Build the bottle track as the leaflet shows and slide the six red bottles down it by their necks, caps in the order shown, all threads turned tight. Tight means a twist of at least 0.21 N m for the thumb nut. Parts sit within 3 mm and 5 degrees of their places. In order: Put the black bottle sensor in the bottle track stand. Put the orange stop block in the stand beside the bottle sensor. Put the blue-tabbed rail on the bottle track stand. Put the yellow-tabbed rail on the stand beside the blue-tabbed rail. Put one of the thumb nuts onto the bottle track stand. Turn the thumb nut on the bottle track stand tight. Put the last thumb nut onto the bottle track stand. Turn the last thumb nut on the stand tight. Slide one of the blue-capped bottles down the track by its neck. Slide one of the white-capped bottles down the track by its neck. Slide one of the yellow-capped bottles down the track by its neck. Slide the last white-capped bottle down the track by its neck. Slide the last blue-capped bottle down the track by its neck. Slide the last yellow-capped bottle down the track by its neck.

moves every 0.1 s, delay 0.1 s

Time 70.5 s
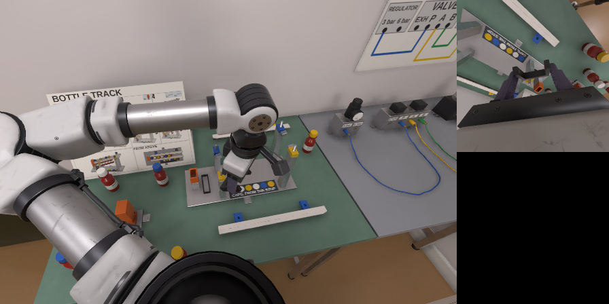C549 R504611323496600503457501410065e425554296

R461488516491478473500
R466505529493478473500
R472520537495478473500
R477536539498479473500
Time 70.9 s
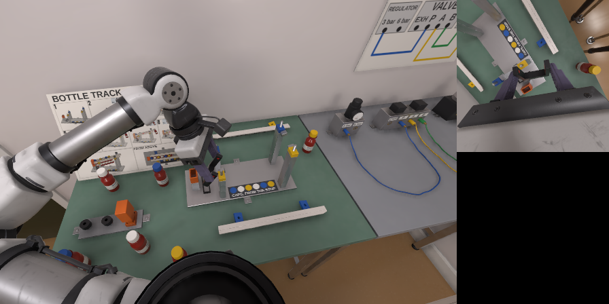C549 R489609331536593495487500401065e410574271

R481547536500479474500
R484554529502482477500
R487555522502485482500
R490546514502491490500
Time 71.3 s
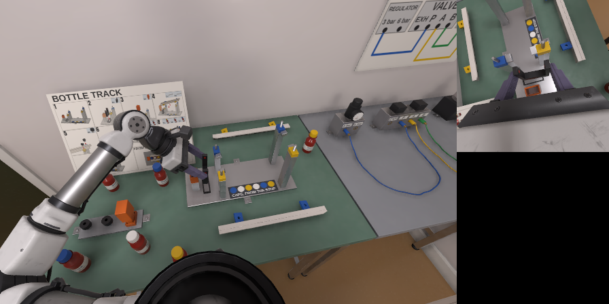C549 R482628344566575509514500401065e411601259

R493533508
R496517503500499500500
hold
hold
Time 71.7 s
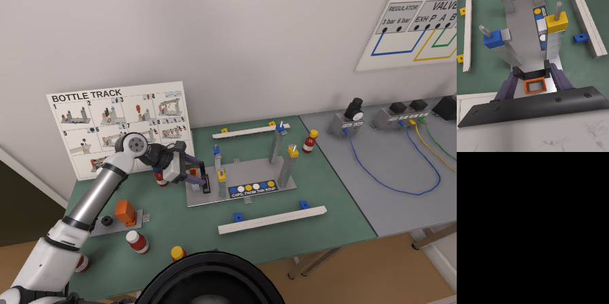C549 R479640347569571514520500402065e414613254

R500500500
hold
R502505501
R504509501
R503511500
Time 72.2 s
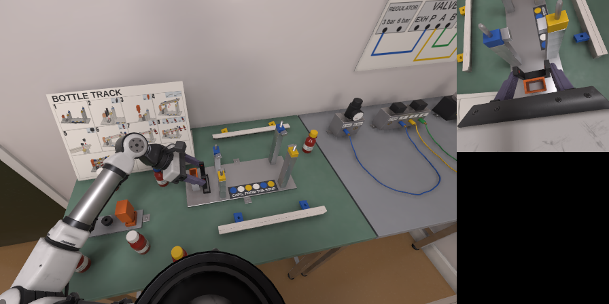C549 R479640347569571514520500402065e414613254

R501510500
R500509500
R500508500
hold
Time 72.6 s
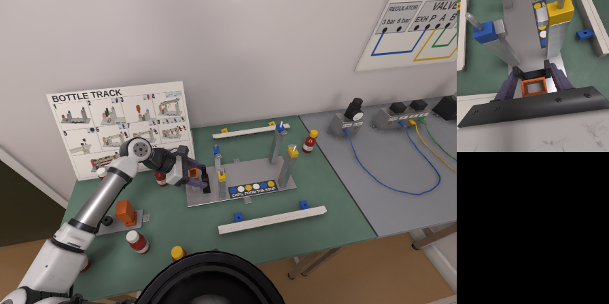C549 R480645347569571514520500402065e415615254

R500503500500500501500
hold
hold
R500503500500500501517
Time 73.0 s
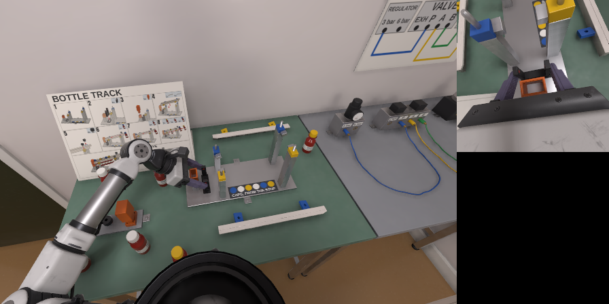C549 R480645348569571514520500402065e415616254

hold
hold
hold
R500498500
R500489500
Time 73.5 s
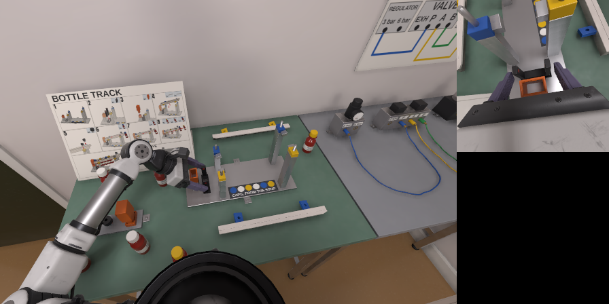C549 R480646347569571514520500402082e415616253

R499480500
R495477499
R487478497500500501497
R472478490499500506500
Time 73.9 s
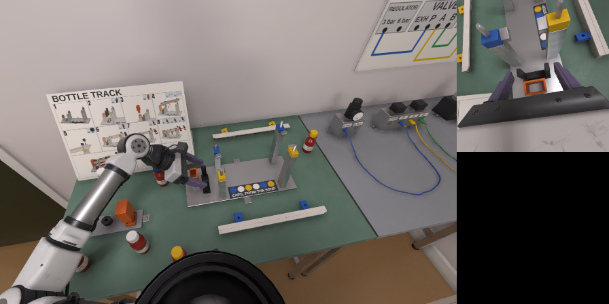C549 R479640347568572514520500402082e414613254

R457478481497500514500
R448480471495500521500
R445484463495500526494
R444490457494501528500
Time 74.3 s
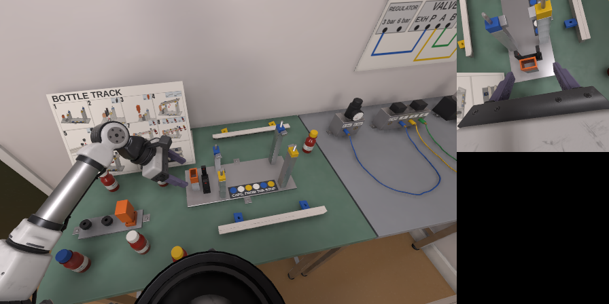C549 R464631340555583512520501402079e409600248

R443494456494500529500
R443499458494500528500
R444502463495500525497
R454504473496500518500
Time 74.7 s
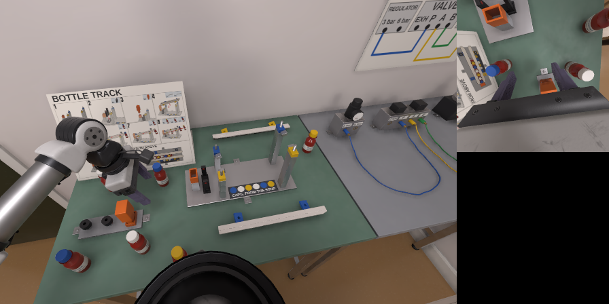C549 R441628323519598505520501402073e408582233

R466504483497500512500
R482503492
hold
hold
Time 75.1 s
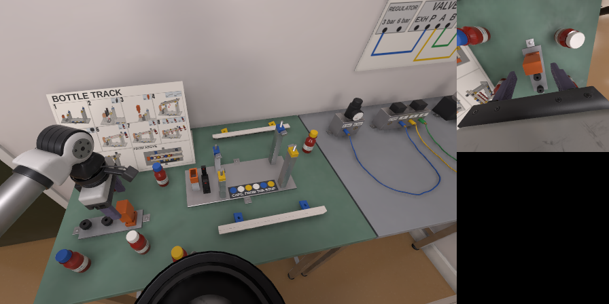C549 R426629314500600500520500402070e410576226

hold
R499508501
R498516502500501500500
R498521502
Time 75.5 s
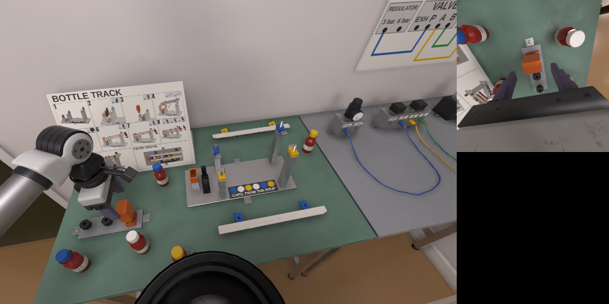C549 R426630314500600500520500402070e409576226

R499520501
R500518500
R500515500
R500509500
